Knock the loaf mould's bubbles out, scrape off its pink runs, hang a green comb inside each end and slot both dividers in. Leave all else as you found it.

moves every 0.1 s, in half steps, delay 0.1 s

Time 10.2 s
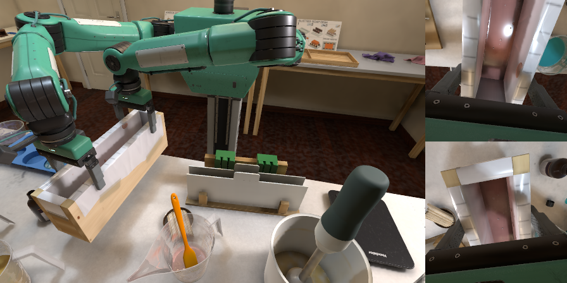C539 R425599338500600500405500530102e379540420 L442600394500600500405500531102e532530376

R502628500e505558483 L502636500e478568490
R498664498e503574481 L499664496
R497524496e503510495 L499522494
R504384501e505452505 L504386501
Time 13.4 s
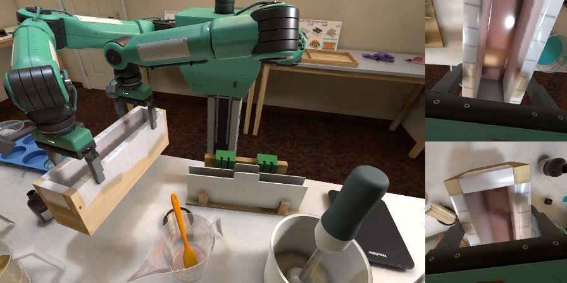C539 R426603339500600499405500530102e379538420 L443604395499600499405499531102e532527376

R495602495e506550487 L497594492
R496518503e508508490 L500520500
Re504502497 L502500502
L502500502
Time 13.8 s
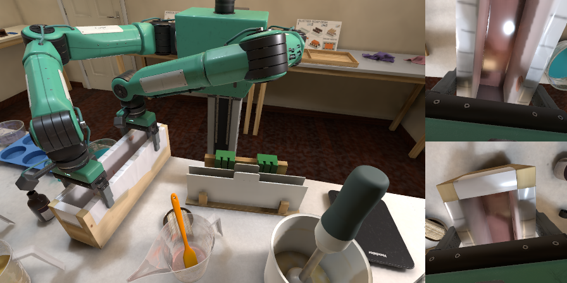C539 R426621338501600500405501530102e379548418 L442622394500600500405500531102e528539375

hold
hold
R497442496 L499442496
R496386489 L498384488
R497356486 L499364486
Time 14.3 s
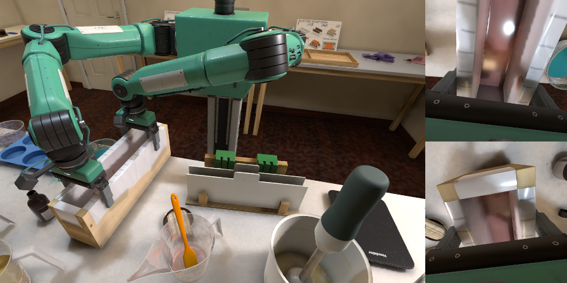C539 R424615337501600500405501531102e380543419 L441616393500600501405500531102e530534375

R503394493e515458495 L503394493
R501544496e510522486 L501542496
R500684498e508588476 L499680496
R496660501e505578483 L499654496
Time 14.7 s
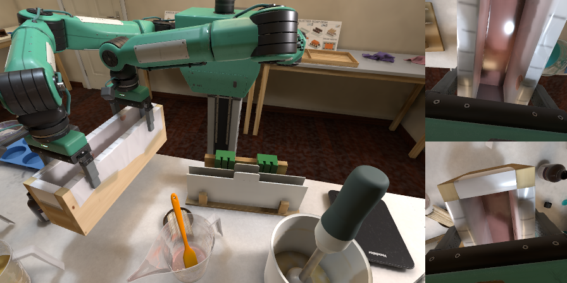C539 R425603335500600499405500530102e381540418 L441605391500600500405500531102e531531376

R498540500e506520491 L500536498
R503498506e509498492 L505492505
hold
hold
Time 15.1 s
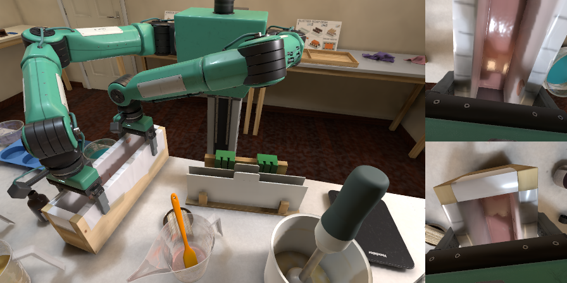C539 R424623335501600500405501531102e381549417 L441624391500600500405500531102e528541375

R503496504
hold
hold
hold
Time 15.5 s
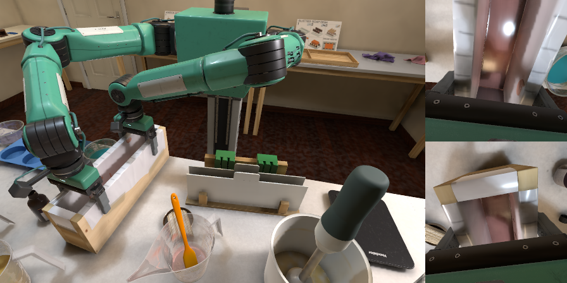C539 R424623335501600500405501531102e381549417 L441624391500600500405500531102e528541375

hold
R503502504500500502510 L502498502500500500510
hold
hold
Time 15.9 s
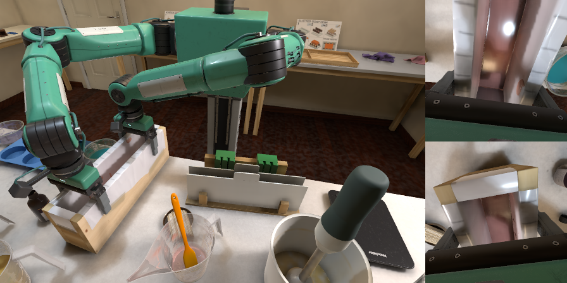C539 R424623335501600500405501531110e381549417 L441624391500600500405500531110e528541375

hold
L502486502
R500494502 L502454502
R501478504 L504424501
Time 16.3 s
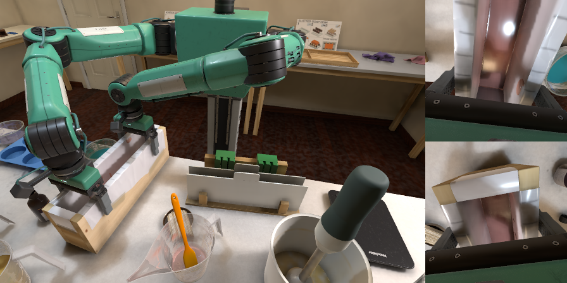C539 R424623335500600500405500531110e381549417 L441623391500600500405500531110e528540375

R503448504 L507404503
R504420501 L523402504
R506400501 L555418502e556448494
R529402501495510495500 L591440500
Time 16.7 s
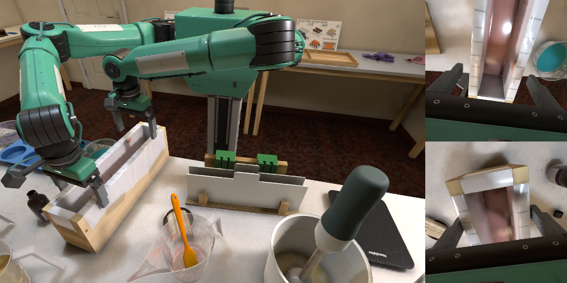C539 R424614335500600500405500531110e381545418 L443605391500600500405500531110e533531375

R571422499487528486500 L616460499
R606448499482544479500e508480499 L628474499
R626466497477554474500e509484496 L632478498500500500500
R636476498474558470500e513490492 L632480500
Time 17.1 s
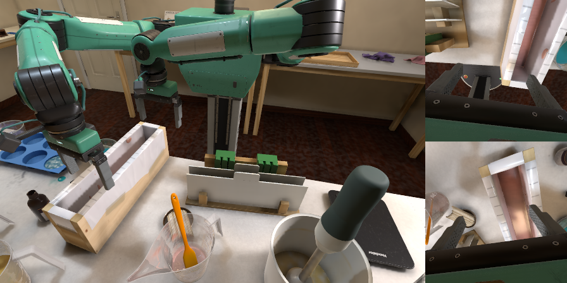C539 R437597335508599491413512547110e381538419 L465595390500600500405500531110e555523372

R638480497474560468500e519492484 L632480500
R631482496474558468500e529490479 L632484498
R619486497477550472500 L632486498
R594496493482538479500 L632490498e636506530
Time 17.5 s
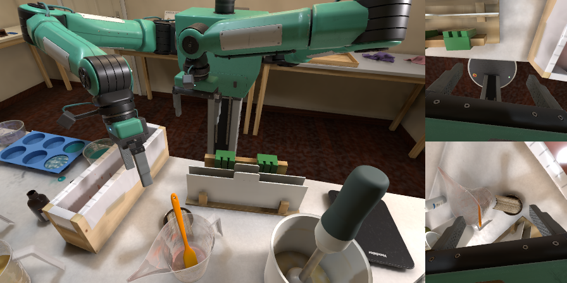C539 R465593334521592466446540575110e385534416 L493591390499600500405499531110e583520372

R557512488490524488500 L632490498
R526520489495510495500 L632490500
R507514495 L630492499e635530561
L628492499e631532574
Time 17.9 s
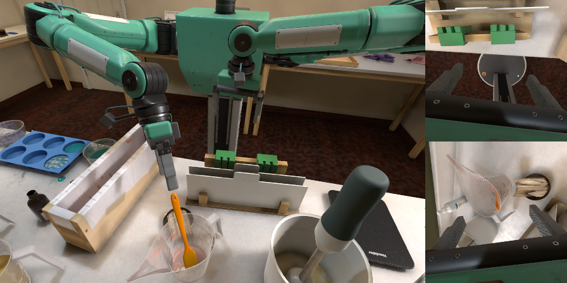C539 R479595332522586454466551579110e392534411 L522588389499600500405499531110e614523381

L630492501e627542584
L632496500e619552594
L632498498e612562603
L630500499e599568610
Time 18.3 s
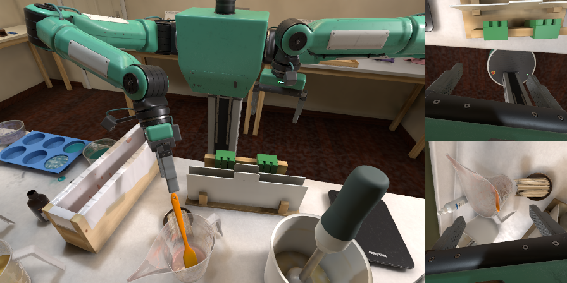C539 R480595331522586454466551579110e392535411 L550587388499600500405499531110e642532399

R498498502 L630500499e586570616
L628502499
L624502500
L610500500
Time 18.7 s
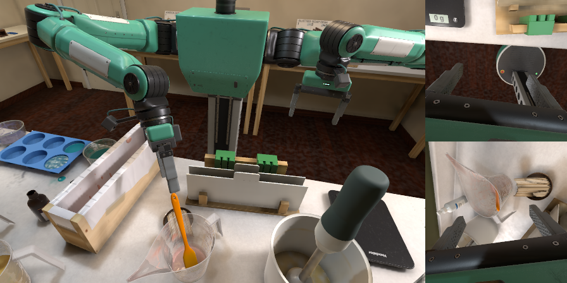C539 R480595331522586454466551579110e392535411 L578587388499600500405499531110e662547425

L584500501
L553500500
L522500500
hold
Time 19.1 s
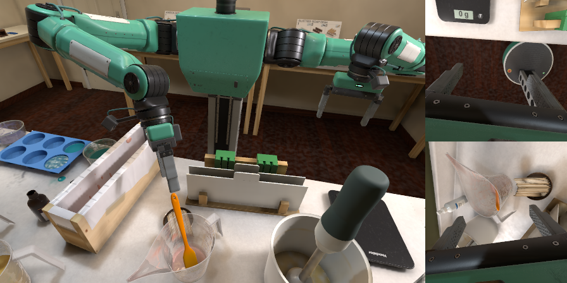C539 R480595331522586454466551579110e392535411 L596588388499600500405499531110e668558441

hold
hold
hold
hold
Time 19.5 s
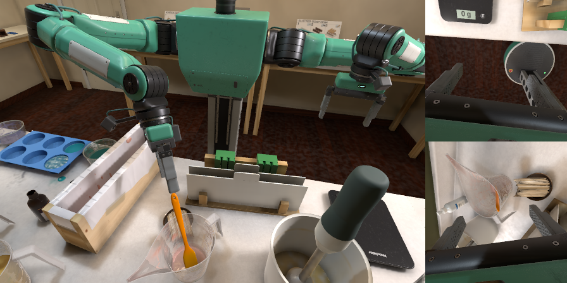C539 R480595331522586454466551579110e392535411 L597588387500600500405500531110e668558442

R497498505 L494498503
R494498503
hold
hold
